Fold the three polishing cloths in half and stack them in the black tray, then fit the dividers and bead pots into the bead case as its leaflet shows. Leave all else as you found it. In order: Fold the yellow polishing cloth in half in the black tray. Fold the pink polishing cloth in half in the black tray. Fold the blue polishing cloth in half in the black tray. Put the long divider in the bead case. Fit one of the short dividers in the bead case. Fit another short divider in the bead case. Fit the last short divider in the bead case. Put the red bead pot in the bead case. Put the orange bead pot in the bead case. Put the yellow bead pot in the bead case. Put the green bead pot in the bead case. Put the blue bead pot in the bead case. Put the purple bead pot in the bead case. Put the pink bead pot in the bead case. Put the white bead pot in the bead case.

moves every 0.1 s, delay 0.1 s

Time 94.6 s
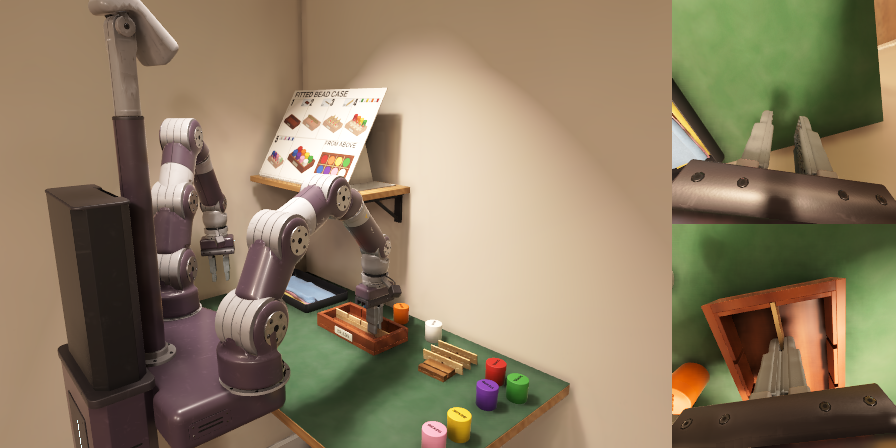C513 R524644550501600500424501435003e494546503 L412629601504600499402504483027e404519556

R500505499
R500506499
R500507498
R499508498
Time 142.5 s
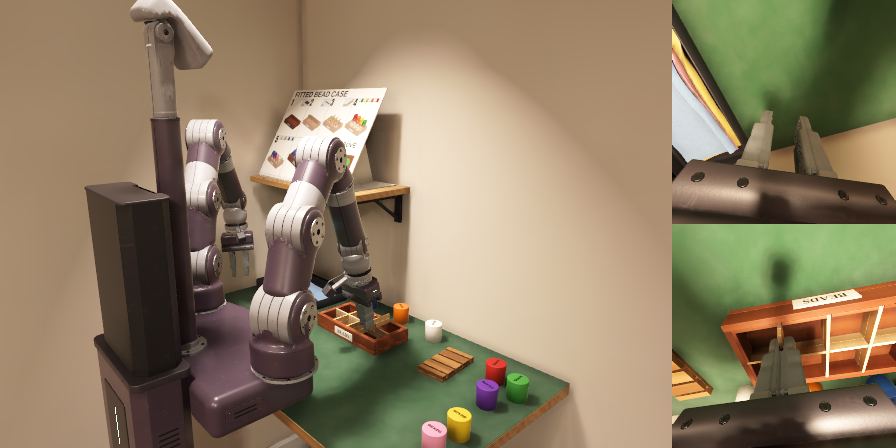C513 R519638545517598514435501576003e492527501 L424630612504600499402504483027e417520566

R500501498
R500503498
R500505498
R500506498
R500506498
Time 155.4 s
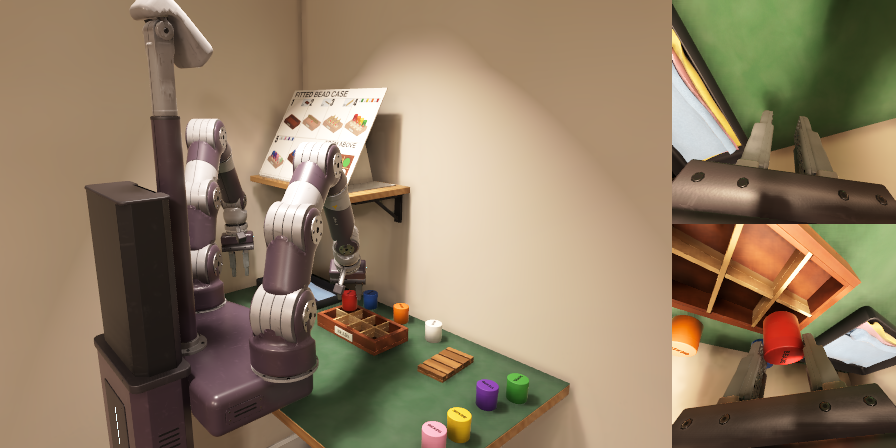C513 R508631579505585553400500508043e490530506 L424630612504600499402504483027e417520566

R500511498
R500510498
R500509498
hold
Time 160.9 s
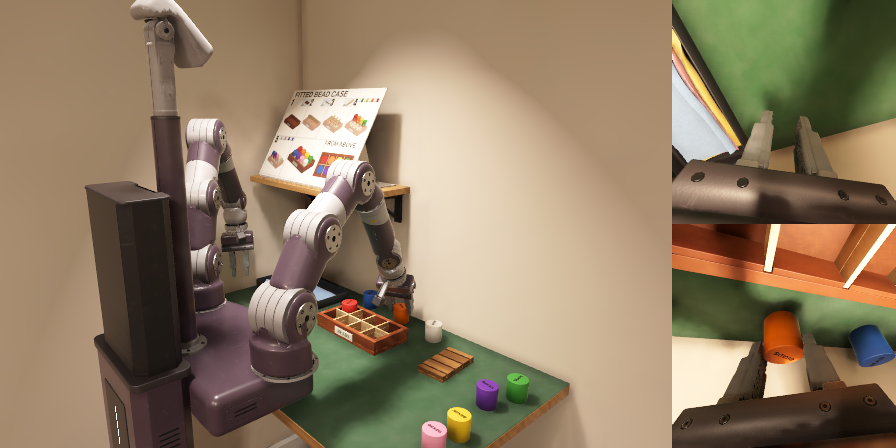C513 R545640578522585548409501542043e507540513 L424630612504600499402504483027e417520566

hold
R500500499 L500499499
hold
hold
R500493499
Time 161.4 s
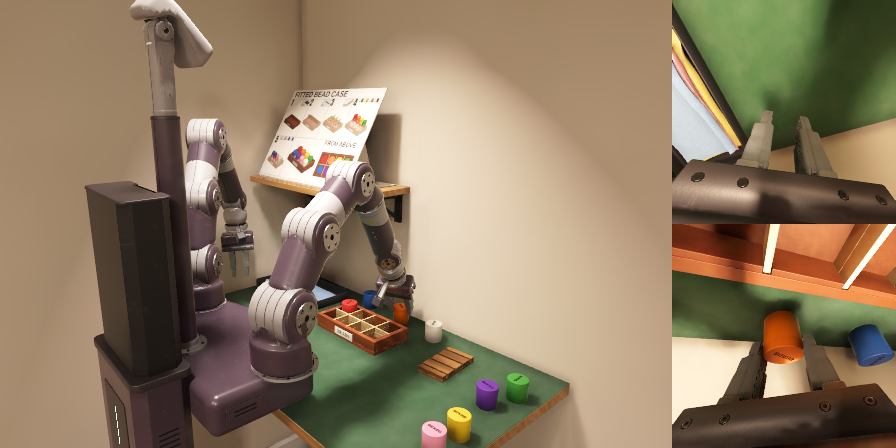C513 R545640579523584549409500542043e507540513 L424630612504600499402504483027e417520566

R499486499500499500500
R495479497500497500500
R489476494500495500500
R480478491500492500500
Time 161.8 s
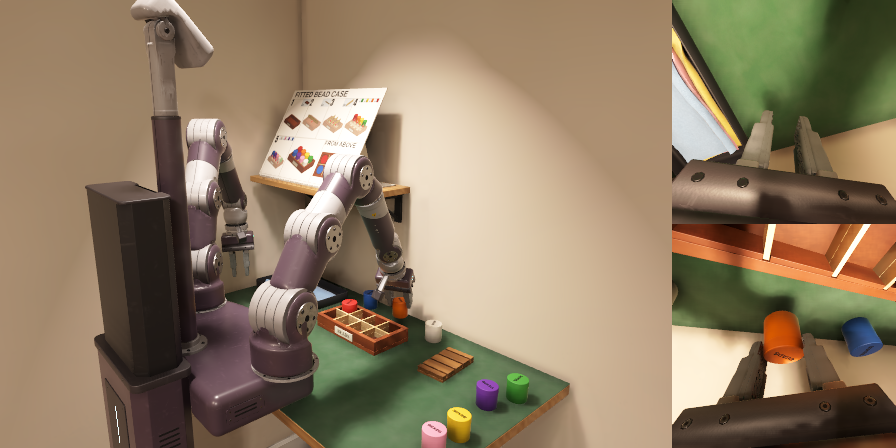C513 R543634578521585549408500539043e506537511 L424630612504600499402504483027e417520566

R472483489500490501500
R465490487500487501500
R461495486500486500500
R461499487500486500500
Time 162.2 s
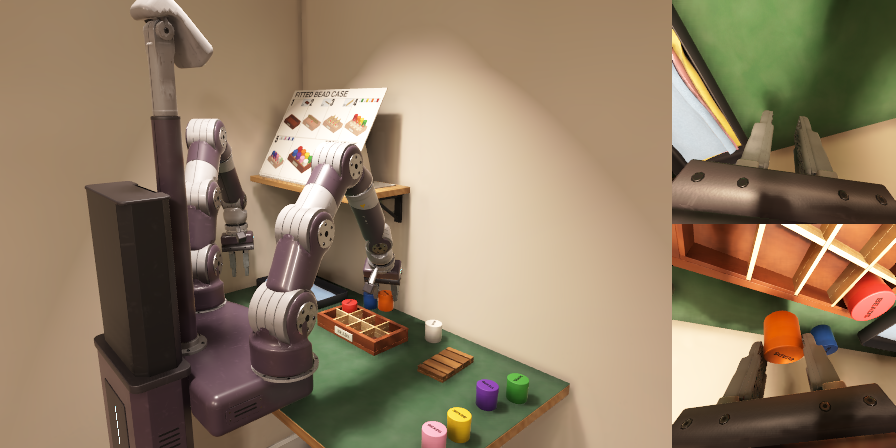C513 R531629573513585551403500524043e500530505 L424630612504600499402504483027e417520566

R463502488500488500500
R471503491500491501500
R481503493500494501500e495498498
R491502496
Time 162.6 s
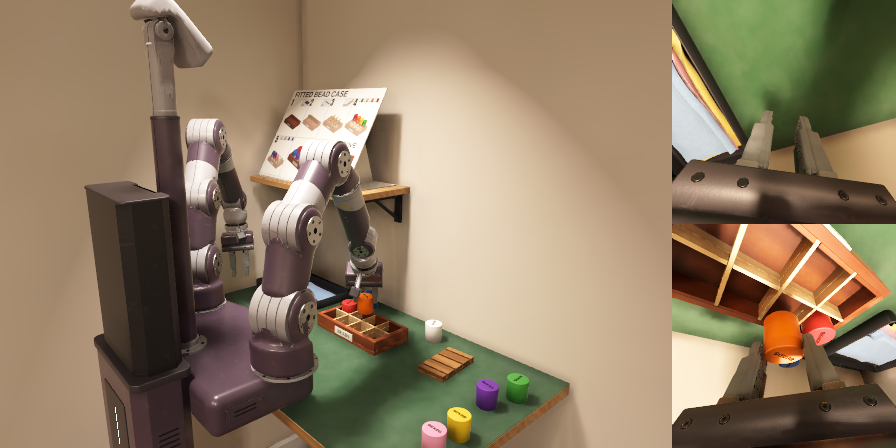C513 R518629569505585553400500510043e494528500 L424630612504600499402504483027e417520566

hold
R499500499
hold
hold
hold
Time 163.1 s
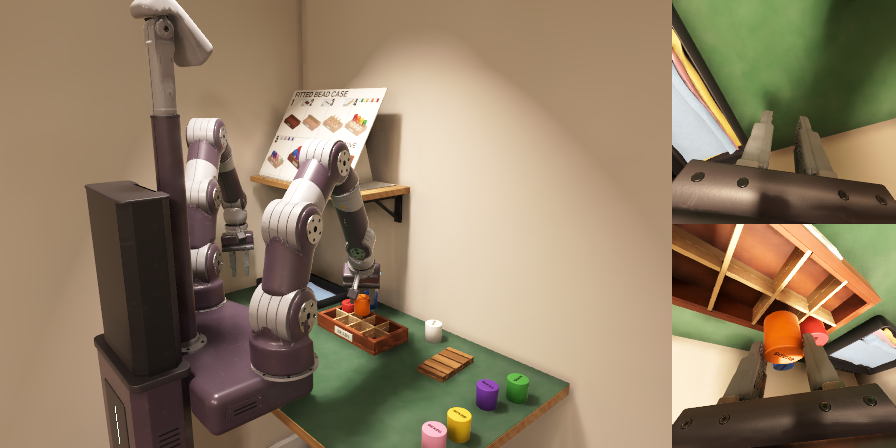C513 R516630569504585553400500508043e494528500 L424630612504600499402504483027e417519567

R500501499
R499503499
R499506499
R500509499
R500512498
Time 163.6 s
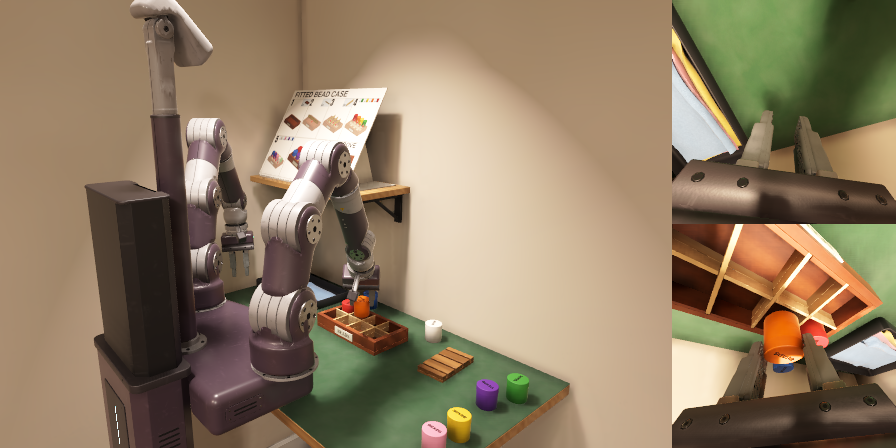C513 R516631569504585553400500508043e494529501 L424630612504600499402504483027e417519567

R500512498
R500510498
R500506499
R499503499
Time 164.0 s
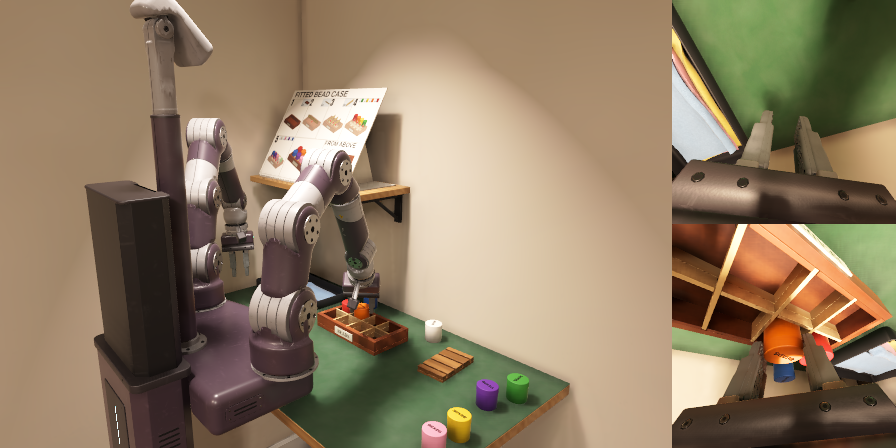C513 R516637569504585553400500508043e495533502 L424630612504600499402504483027e417519567

hold
hold
hold
R500500499499500500507
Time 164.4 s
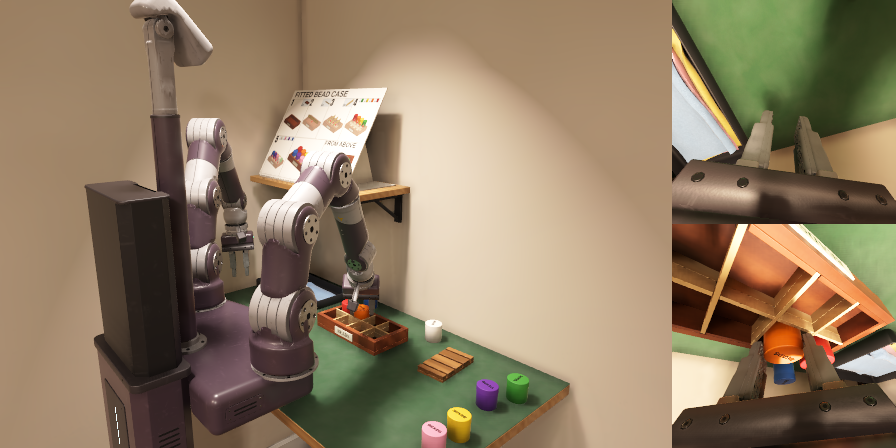C513 R516637569504585553400500508043e495534502 L424630612504600499402504483027e417519567

hold
hold
hold
R500498498
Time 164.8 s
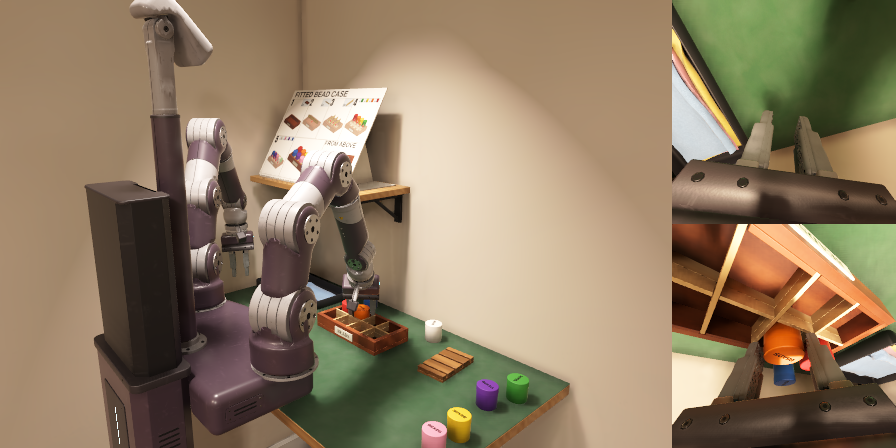C513 R516638569504585552400500508050e495534502 L424630612504600499402504483027e417519567

R500496499
R500492499
R500488498
R500486497501500500500
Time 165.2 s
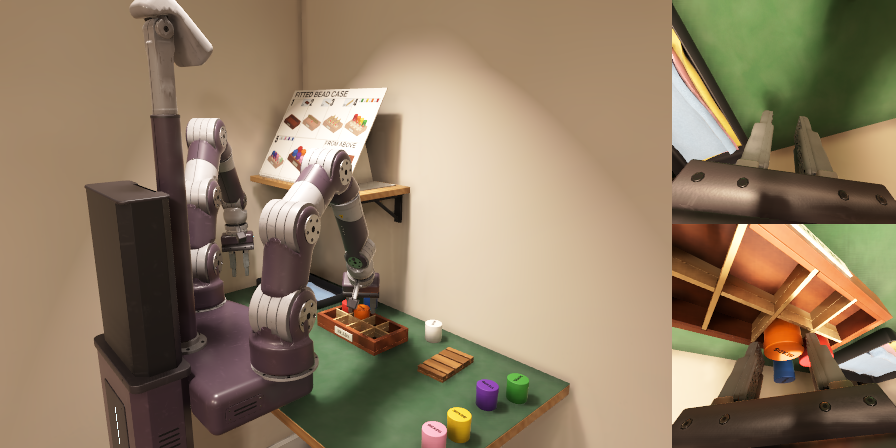C513 R516636569504585552400500508050e495533502 L424630612504600499402504483027e417519567

R500487497
R499490497
hold
hold
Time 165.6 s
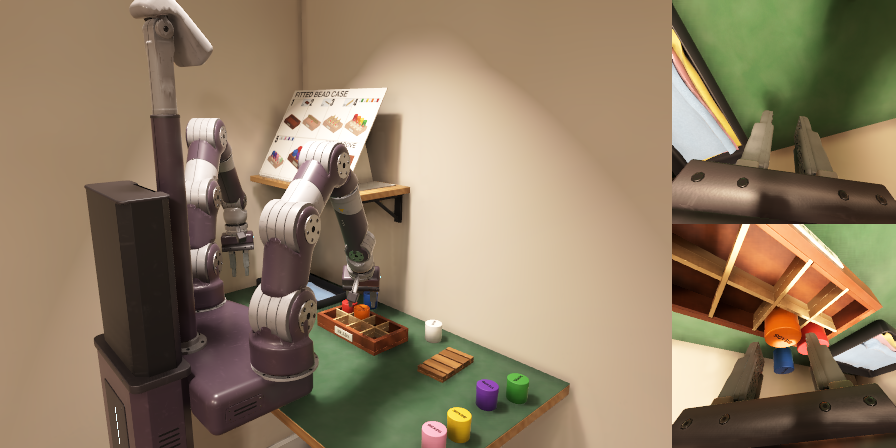C513 R516631568504585553400500508050e494529500 L424630612504600499402504483027e417519567

hold
R504498491500501500503
R508497482500503500506
R513495472500506500500
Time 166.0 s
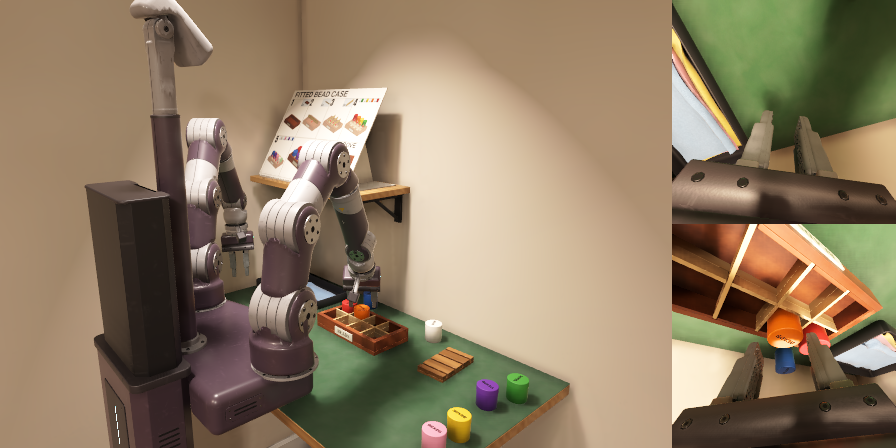C513 R517631566505585553400500509056e494529499 L424630612504600499402504483027e417519567

R516496464500508500500
R519496458500509500500e500492476 Le500501500
R520497455500510500503
R522498453499510500500
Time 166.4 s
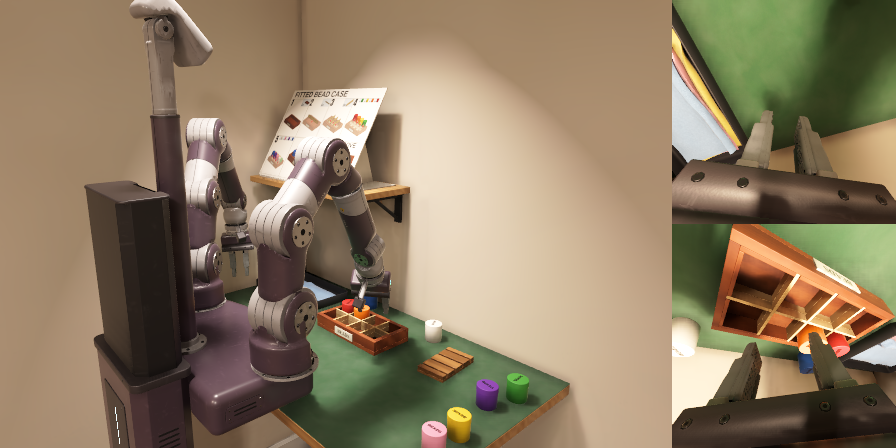C513 R524629551511584553402500520059e493526490 L424629612504600499402504483027e417520567

R523499451499511500500
R523499450499511500500
R522499450499511500500
R522499450499511500500e501495483 Le500501500
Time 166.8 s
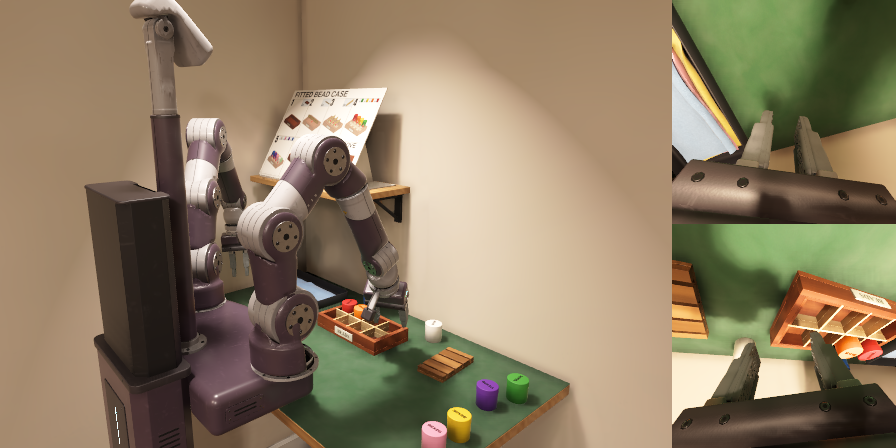C513 R534629531518585550406500535059e492524479 L424629612504600499402504483027e417520566

R523499449500512500503e502495484
R521500449500512500500e505495485 Le500501499
R519499449499511500500e505494486 Le500502499
R516499448499511500500e503497485
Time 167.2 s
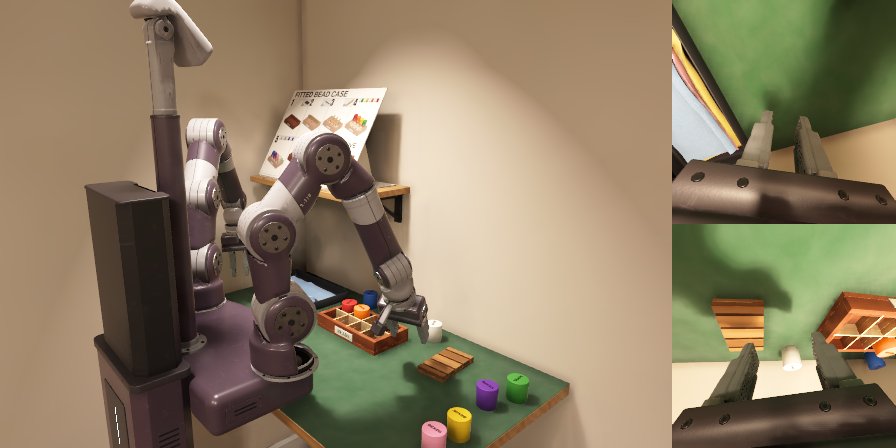C513 R543629511526584547413499549062e493522472 L424630612504600499402504483027e417520566

R513500447499510500500e501498484
R511500446499510499500e501499484
R509500446499510499500e502499484
R508500446499510500500
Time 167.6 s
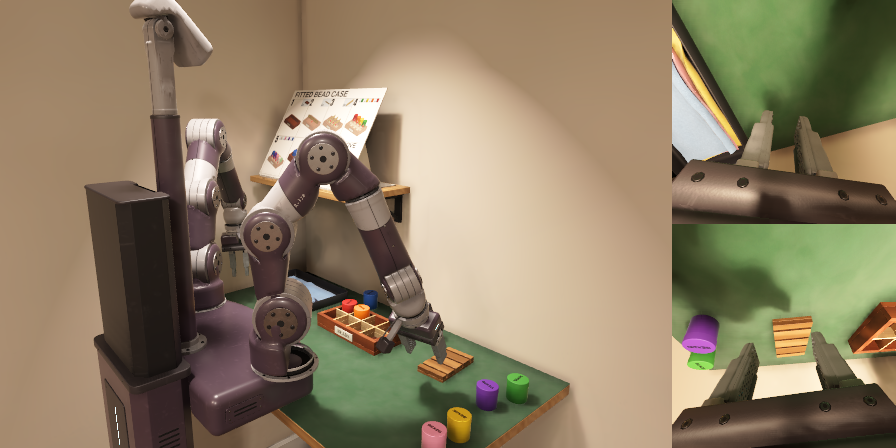C513 R549628489533584543421500561062e494521465 L424629612504600499402504483027e417520566

R508501447499510500500
R508503449499509500500
R508504451499508500500
R508507454499507501500
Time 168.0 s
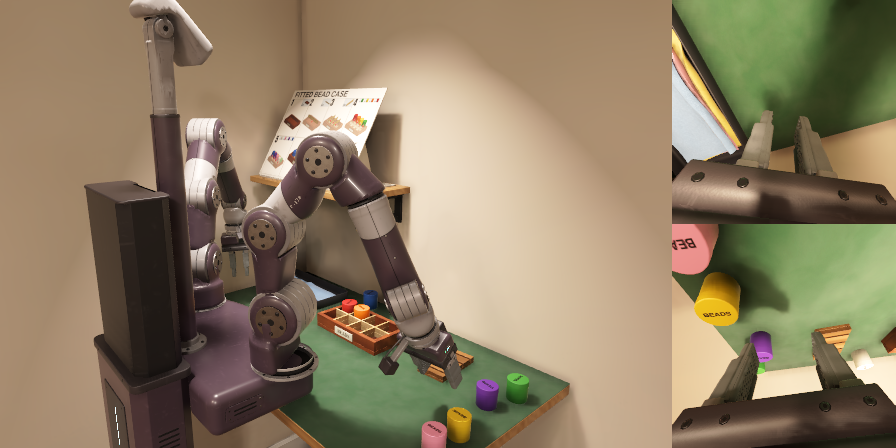C513 R552629468538584538429500571062e496522458 L424629612504600499402504483027e417520566

R507509459499506500500
R506509469499504500500
R504507479500503500500
R502504489
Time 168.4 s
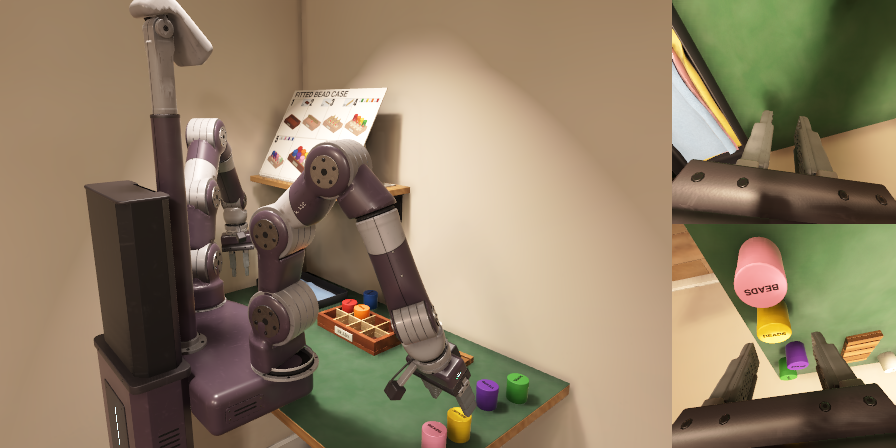C513 R555632453540585535434500575062e501525450 L424629612504600499402504483027e417520566

R500501496
hold
R500499500499500500500
hold
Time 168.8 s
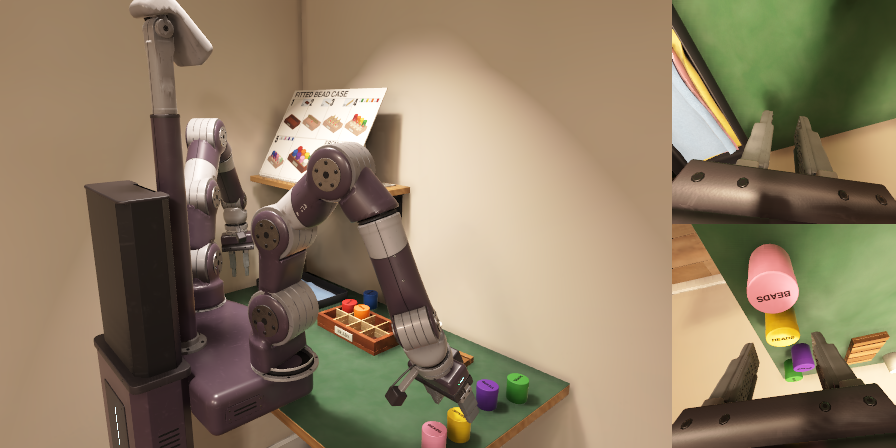C513 R555633451540585535435500576062e502526448 L424629612504600499402504483027e417520566

R500500500e495504503 Le499505495
R500504501
R501508502
R503511502
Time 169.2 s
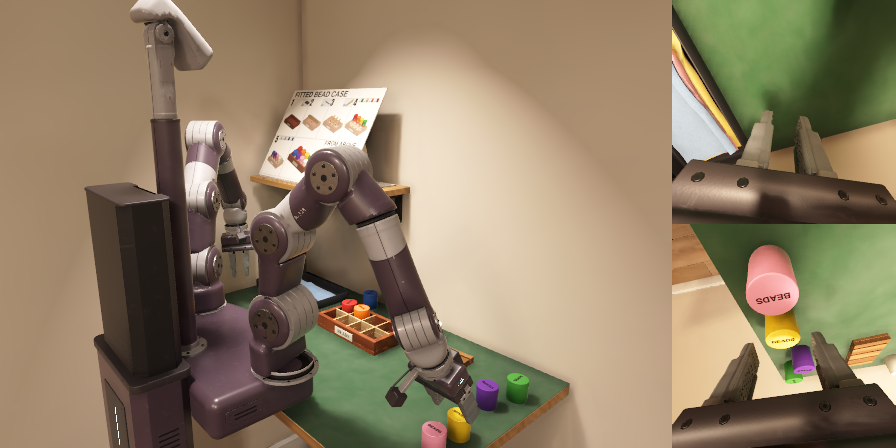C513 R555634451540585534435500576062e501527449 L424629612504600499402504483027e417521565

R504515502
R503514503
R502510502
hold
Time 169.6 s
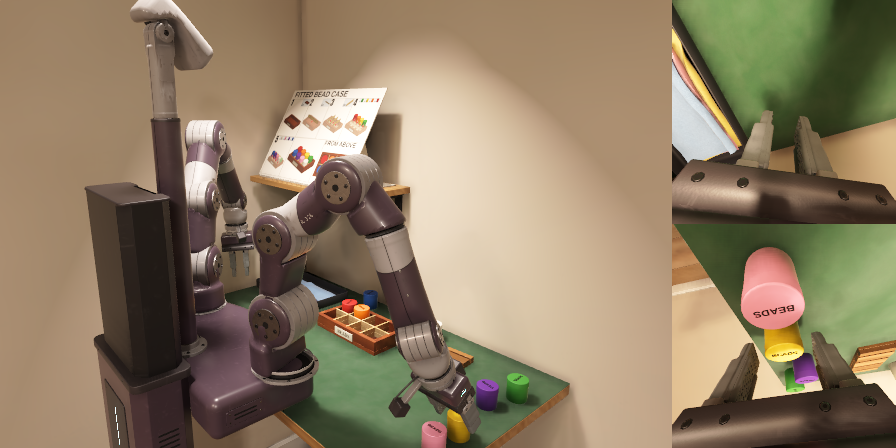C513 R557640453540585535435500576062e505530448 L424629612504600499402504483027e417521565

hold
R500499500
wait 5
R499500501
hold
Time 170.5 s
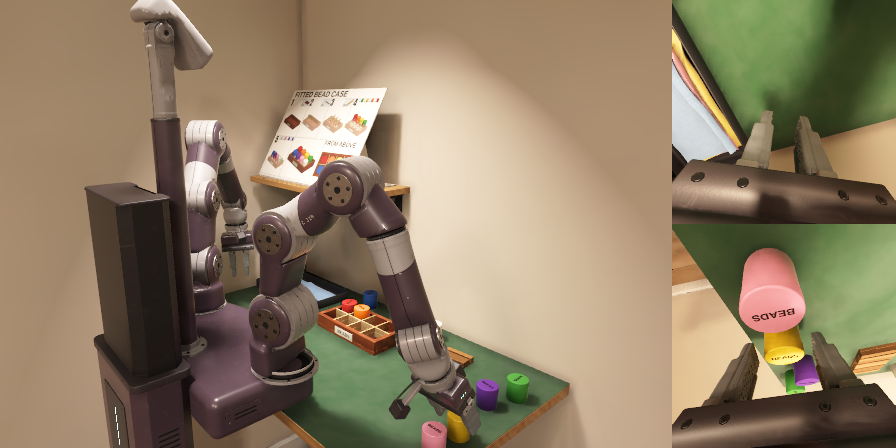C513 R557641453540585534435500576062e506531448 L424629612504600499402504483027e417521565

hold
hold
R500499500500500500497
hold
R500499500500500500497
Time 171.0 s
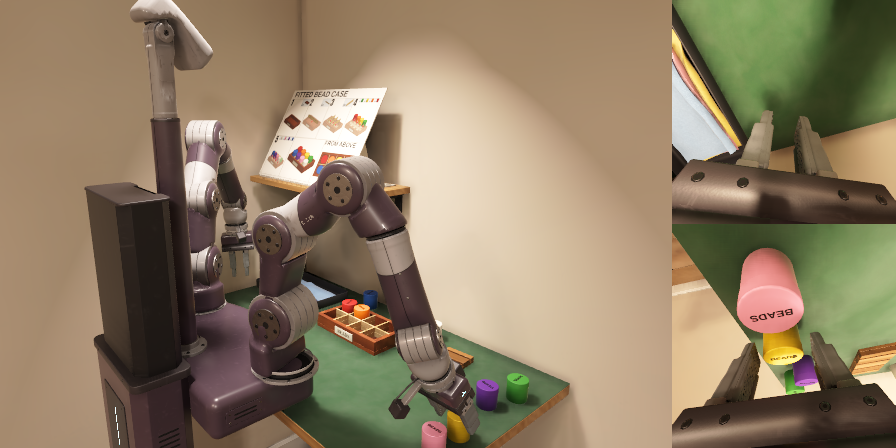C513 R557641453540585534435500576059e506531448 L424629612504600499402504483027e417521565

hold
R500500499500500500497
hold
R500500500500500500497
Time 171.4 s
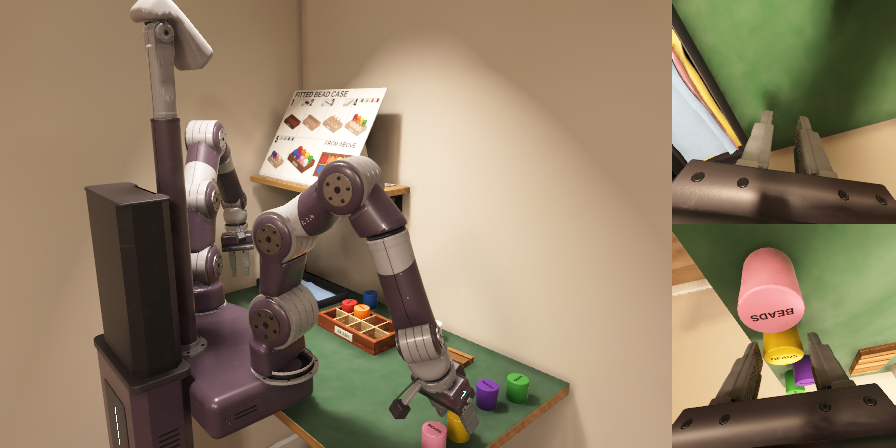C513 R557641453540585534435500576053e506531448 L424629612504600499402504483027e417521565

hold
R499499500500500500497
hold
R500499500500500500497
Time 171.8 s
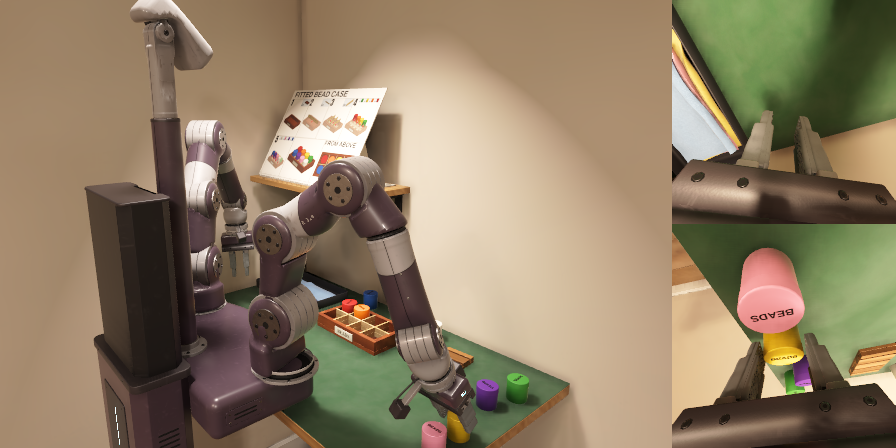C513 R557641453540585534435500576047e506531448 L424629612504600499402504483027e417521565

hold
R500500500500500500497
hold
R499500500500500500497
hold
R499500500500500500497
hold
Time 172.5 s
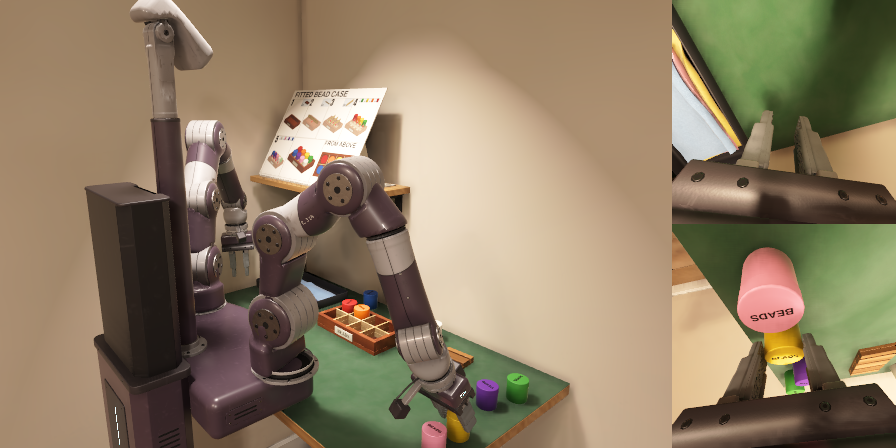C513 R557641453540585534435500576043e506531448 L424629612504600499402504483027e417521565

hold
R500493501
R499487503
R497481511500498500500
R495478520500496500500
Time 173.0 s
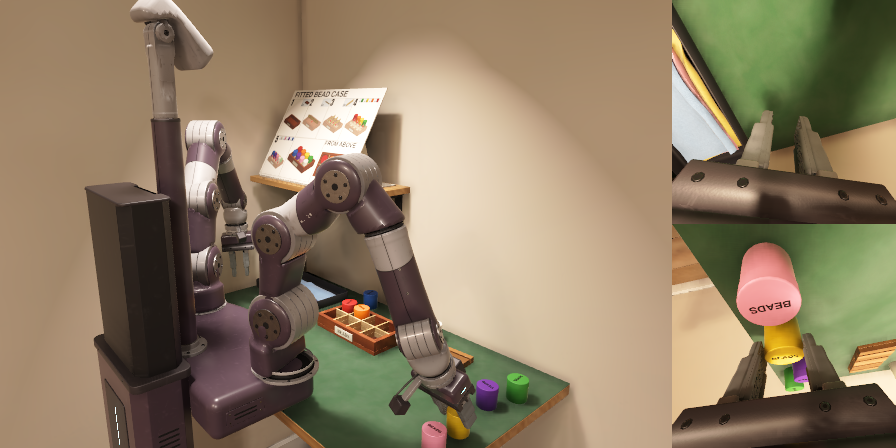C513 R557638453540585534435500576043e504530449 L424629612504600499402504483027e417521565

R494478530500493500500
R492482538500492500500
R491487545501491500500
R491491549501490500500
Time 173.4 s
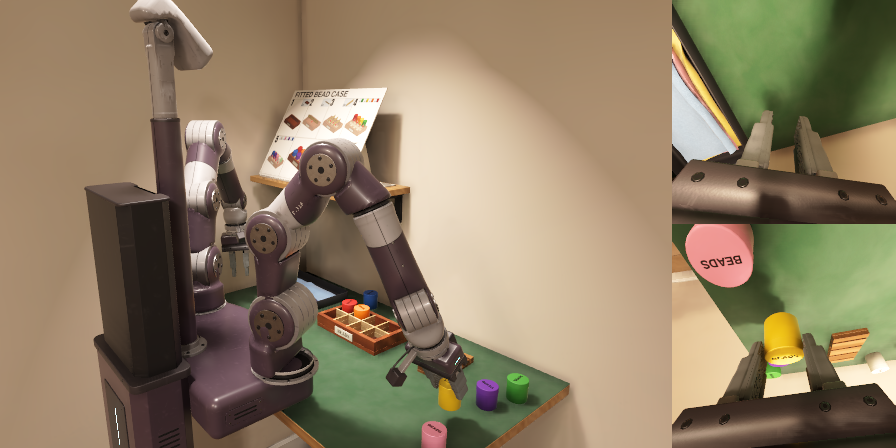C513 R554630465537585537429501571043e497524456 L424629612504600499402504483027e417521565

R491495550501489500500
R491496551501488500500
R491497552501488500500
R491497552500488500500
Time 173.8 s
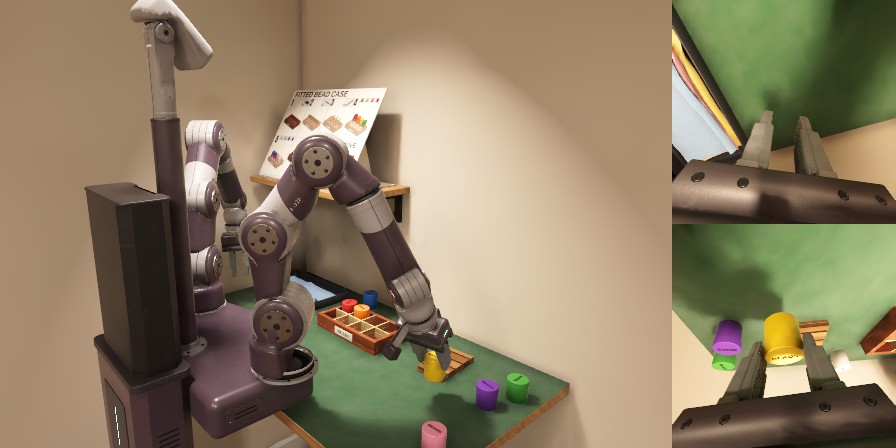C513 R550628486531585542420500559043e494522463 L424629612504600499402504483027e417521565

R490498552501488500500e503500515
R489498552501488500500e505500516
R487499551501488500500e504501517
R485500550501488500500e504503518
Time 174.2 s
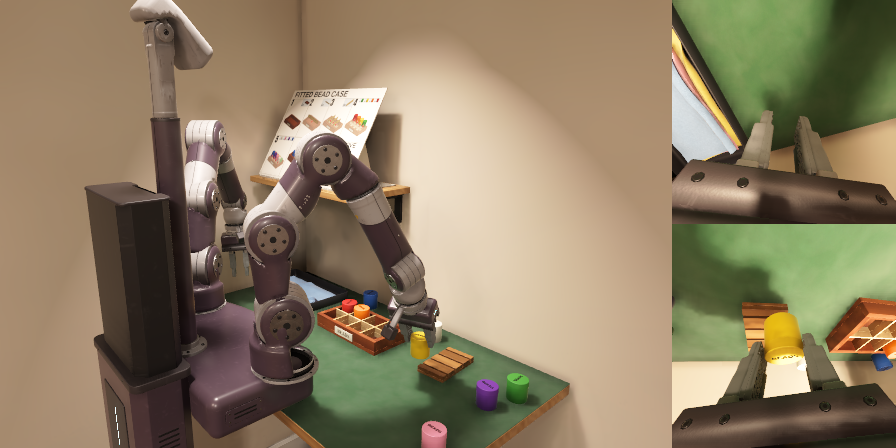C513 R546627508524585547411500545043e494522470 L424629612504600499402504483027e417521565

R483500550501488500500e504504519
R482501550501488500500e505504520
R482501550501488500500e506504522 Le500501500
R481501549501488500500e505506524
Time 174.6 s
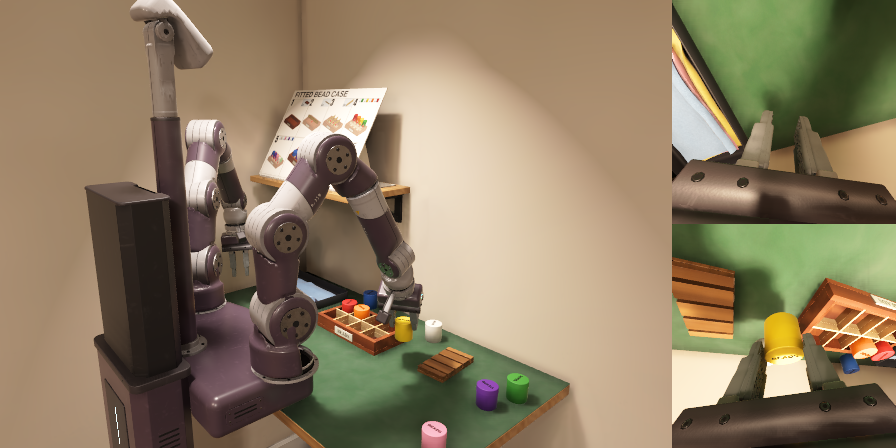C513 R539628529515585550404500530043e496523478 L424629612504600499402504483027e417521565

R481501546501489500500e503506523
R482501542501490500500e503506523 Le500501500
R482502537501492500500e502507520
R482503532501494500500e499507518
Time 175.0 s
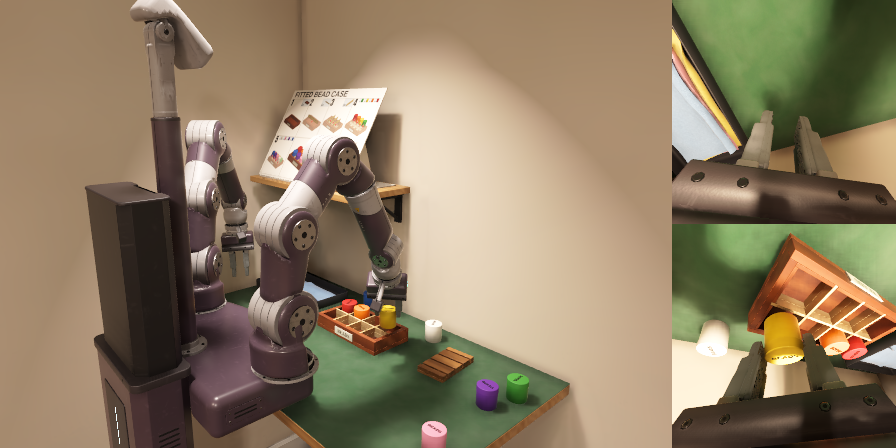C513 R531628548508585552401500514043e497525488 L424630612504600499402504483027e417521565

R485502524501496500500e499505513
R490501516e499503509
R495500508501499500500e500502505
Re501501501
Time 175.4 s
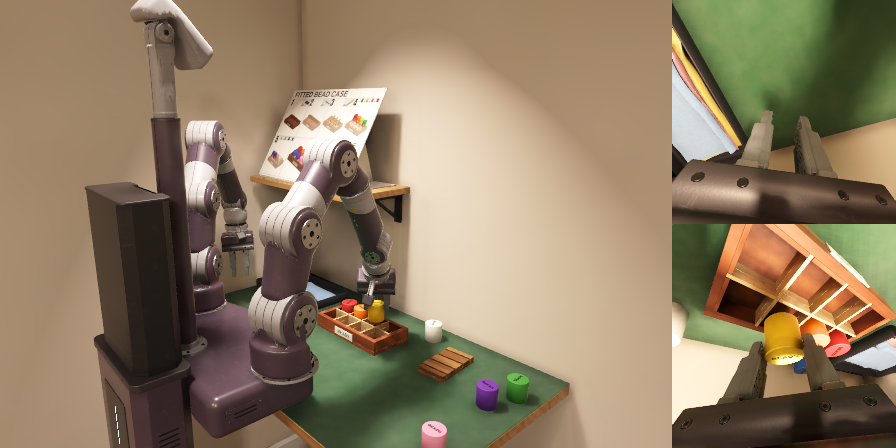C513 R525630559505585552400500509043e497527494 L424630612504600499402504483027e417521565

hold
hold
hold
hold
R500499498
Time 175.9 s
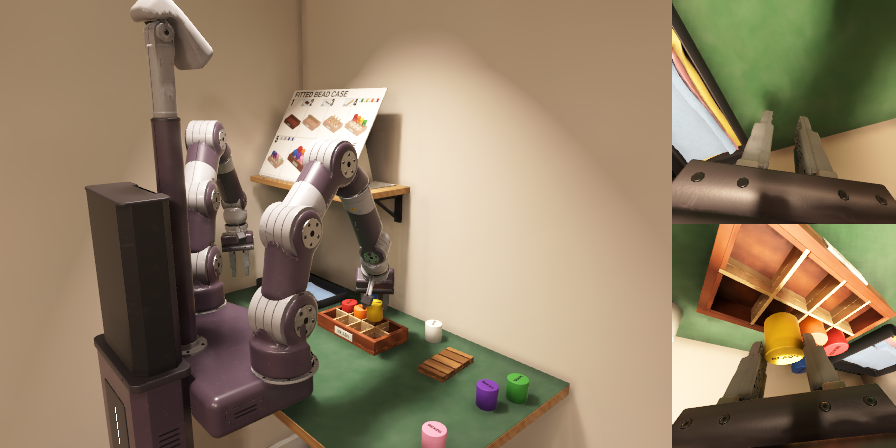C513 R524630559504585553400500508043e497528494 L424630612504600499402504483027e417521565

hold
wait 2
R500501498
R500503497
R500506497
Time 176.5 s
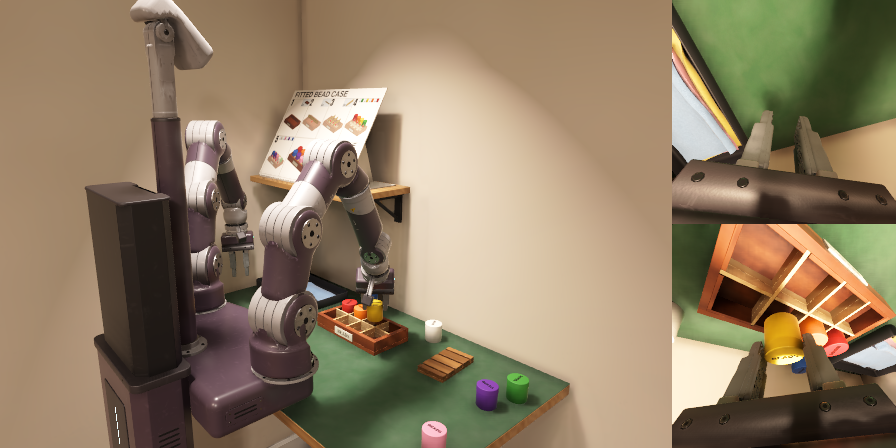C513 R524630559504585553400500508043e497528494 L424630612504600499402504483027e417521565

R500510498
R500512498
R500512498
R499509499
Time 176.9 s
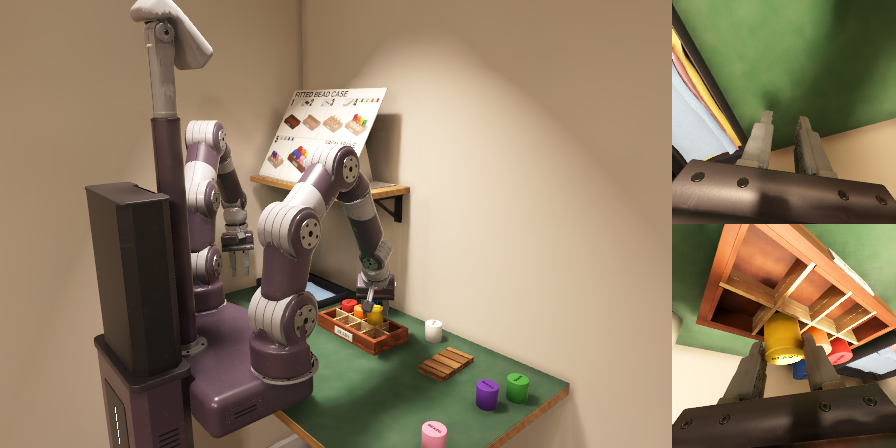C513 R525634559504585553400500508043e498531495 L424630612504600499402504483027e417521565

R499507499
hold
hold
hold
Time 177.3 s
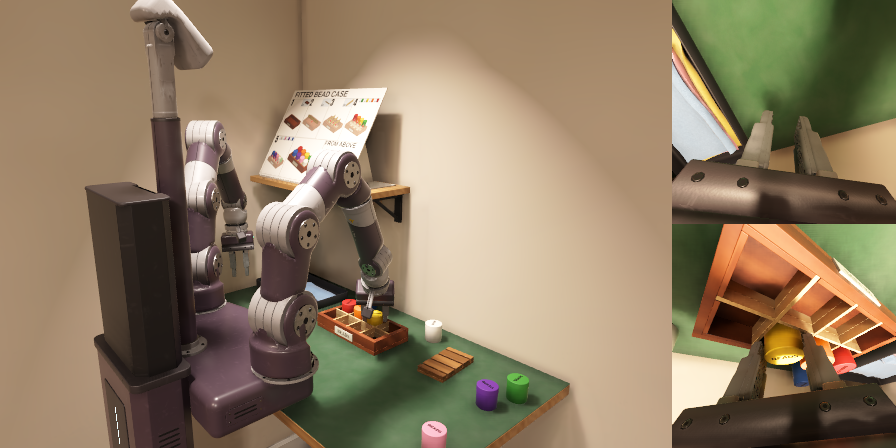C513 R525637559504585553400500508043e498533496 L424630612504600499402504483027e417521565

R500500499500500500507
hold
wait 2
R500498499
R500496499
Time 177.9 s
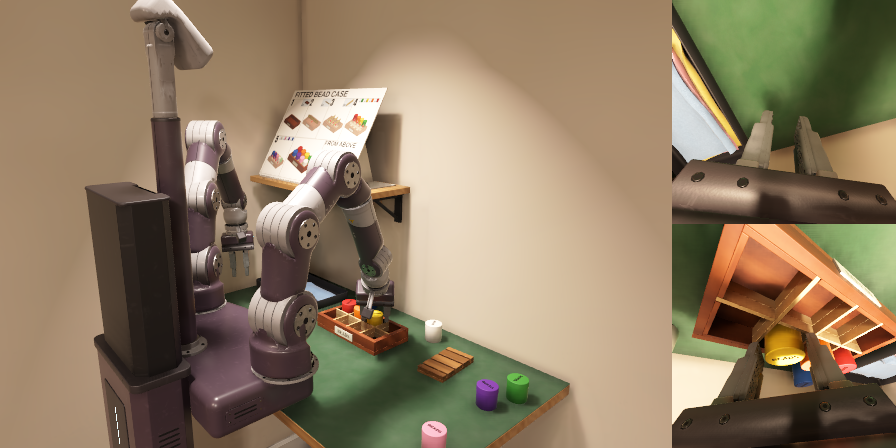C513 R525638558504585553400500508050e498533496 L424630612504600499402504483027e417521565

R500492499
R500488498
R499487497
R499487497
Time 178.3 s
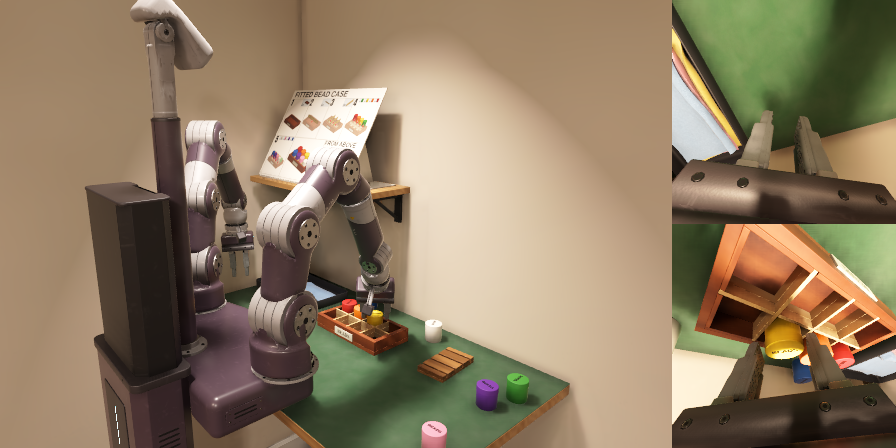C513 R525635558504585553400500508050e498531495 L424630612504600499402504483027e417521565

R500490498
R500495498
hold
hold
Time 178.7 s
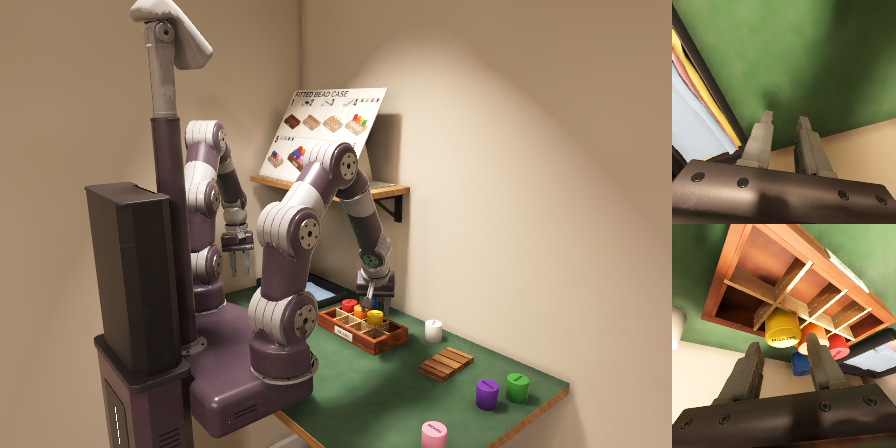C513 R525631558504585553400500508050e497528493 L424630612504600499402504483027e417521565

R505498492500502500503
R512497484500503500507
R519496475500505500500
R525495469500506500500
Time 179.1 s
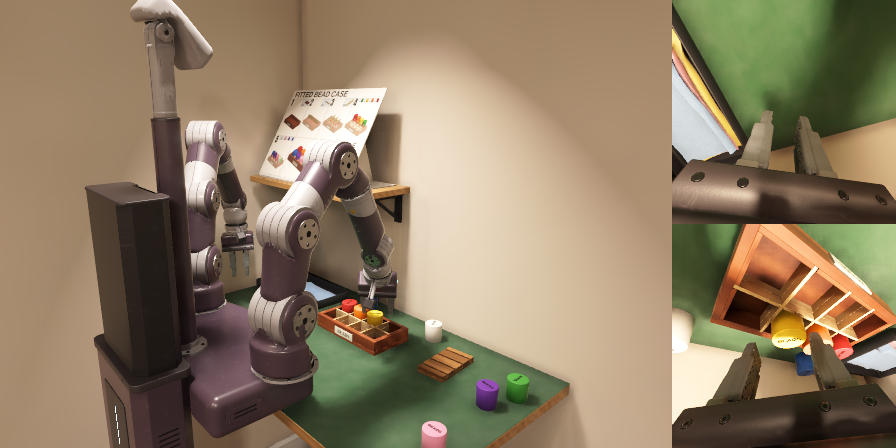C513 R527631555505585553401500510057e497528491 L424630612504600499402504483027e417521565

R530496463500508500500e510495484 Le500501500
R534498460500508500500
R536499458500508500500
R537499458500509500503
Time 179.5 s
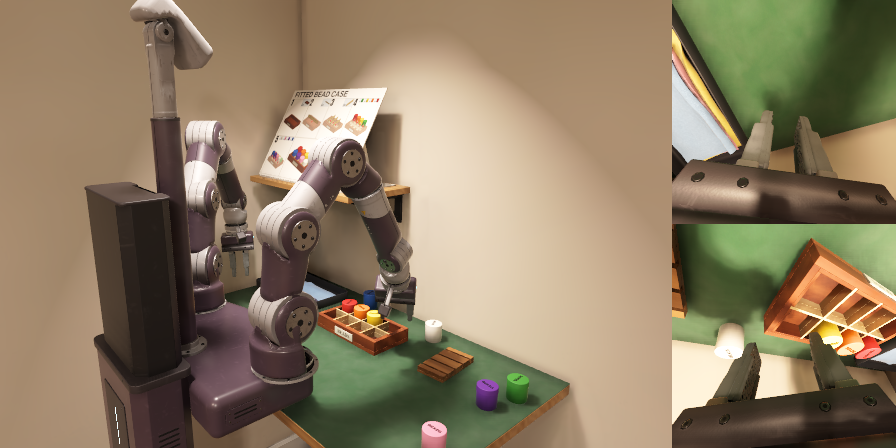C513 R539629541510585552402500520057e501526485 L424630612504600499402504483027e417521565

R537499458499509499500
R537499458499509499500
R537499457500509500500
R538499457500509500500
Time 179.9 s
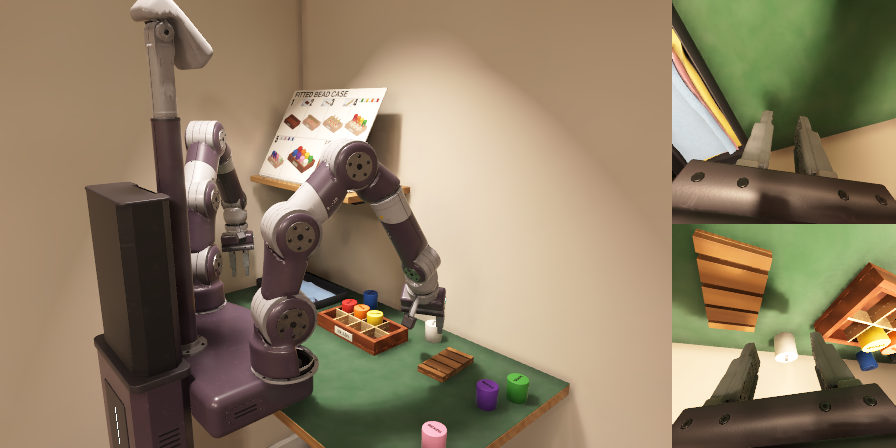C513 R555629523517585551405500532060e506526478 L424630612504600499402504483027e417521565

R538500457499508500500
R538499458499509499500
R537499458500509499500
R537499458500509499503
